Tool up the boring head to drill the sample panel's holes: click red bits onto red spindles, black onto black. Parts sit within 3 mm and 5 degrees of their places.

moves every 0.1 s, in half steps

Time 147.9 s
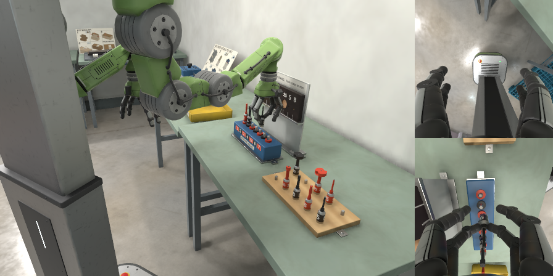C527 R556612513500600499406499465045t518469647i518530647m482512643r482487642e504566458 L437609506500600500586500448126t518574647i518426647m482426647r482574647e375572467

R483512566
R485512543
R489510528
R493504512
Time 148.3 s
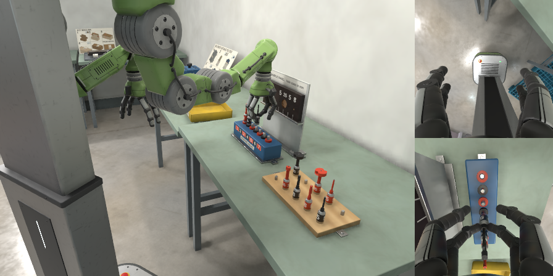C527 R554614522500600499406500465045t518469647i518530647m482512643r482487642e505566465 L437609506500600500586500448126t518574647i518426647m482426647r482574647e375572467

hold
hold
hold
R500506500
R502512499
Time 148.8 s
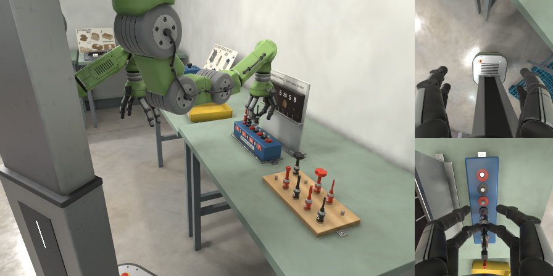C527 R554615523500600500406500465045t518469647i518530647m482512643r482487642e505567465 L437609506500600500586500448126t518574647i518426647m482426647r482574647e375572467

R499514498
R499514498
R497514499
R499514498
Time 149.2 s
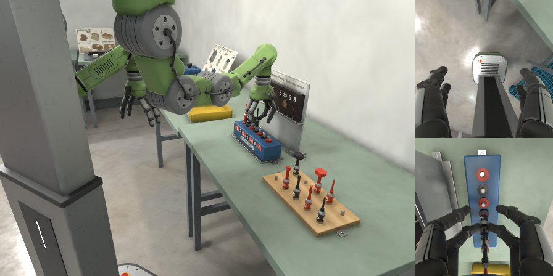C527 R554618523500600500406500465045t518469647i518530647m482512643r482487642e505568465 L437609506500600500586500448126t518574647i518426647m482426647r482574647e375572467

hold
hold
hold
R499512498
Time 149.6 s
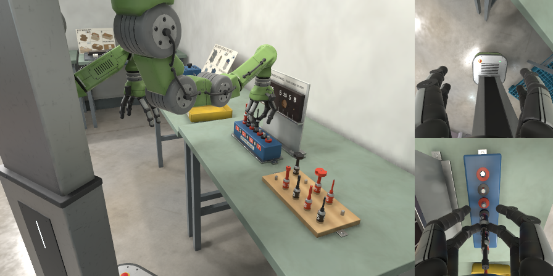C527 R554619523500600500406500465045t518469647i518530647m482512643r482487642e505569465 L437609506500600500586500448126t518574647i518426647m482426647r482574647e375572467

R497520499
R498524496
R498528496
R498534496
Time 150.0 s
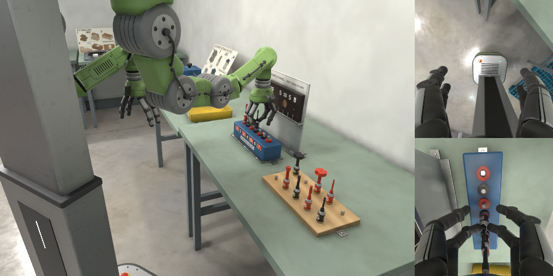C527 R554621523500600501406501465045t518469647i518530647m482513642r482487642e505570464 L436609505500600500586500448126t518574647i518426647m482426647r482574647e375572467

R498534496
R498532496
R498530496496500502500
R498518496
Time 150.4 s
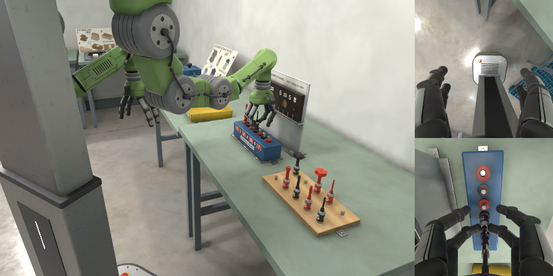C527 R554622523501600502406501465045t518469647i518530647m482514641r482488640e505571464 L436609505500600500586500448126t518574647i518426647m482426647r482574647e375572467

R498506496
R499496498
R497490499
R496490497
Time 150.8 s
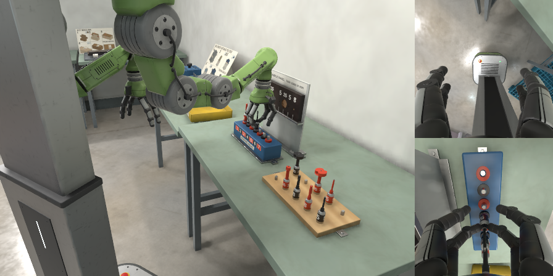C527 R554621523499600500406500465045t518469647i518530647m482513642r482488642e505570464 L437610506500600500586500448126t518574647i518426647m482426647r482574647e375572467

hold
hold
Rr500514493
Rm500506499r500494499
Rm500507498r500493498
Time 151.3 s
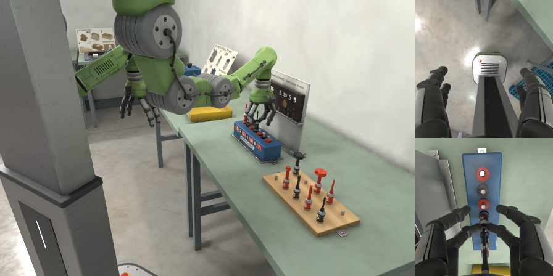C527 R554621523500600500406500465045t518469647i518530647m482513643r482487642e504570464 L437609506500600500586500448126t518574647i518426647m482426647r482574647e375572467

hold
Rm500511501r500489501
Rm500515504r500486504
Rm500510503r500491503
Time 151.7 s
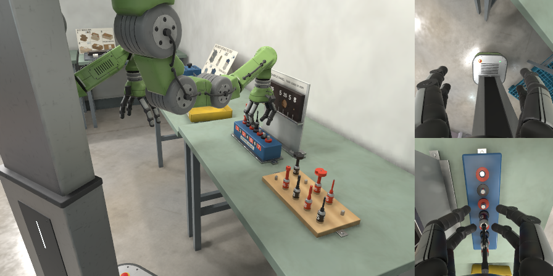C527 R554620522500600500406500465045t518469647i518530647m482524643r482476642e504570464 L437609506500600500586500448126t518574647i518426647m482426647r482574647e375572467

Rm500506503r500495503
Rm500502502r500498503
Rr500498503
hold
Rm500500501
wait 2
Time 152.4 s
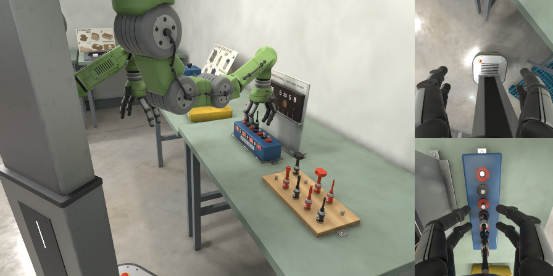C527 R554621523500600500406500465045t518469647i518530647m482531647r482469647e504570464 L437609506500600500586500448126t518574647i518426647m482426647r482574647e375572467

R505496482
R513492463
R520490441
R527488427
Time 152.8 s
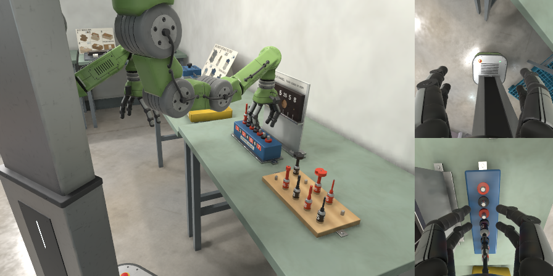C527 R557619514500600500406500465045t518469647i518530647m482531647r482469647e504571460 L437609506500600500586500448126t518574647i518426647m482426647r482574647e375572467

R535490412
R539492403
R541494398
R541498398
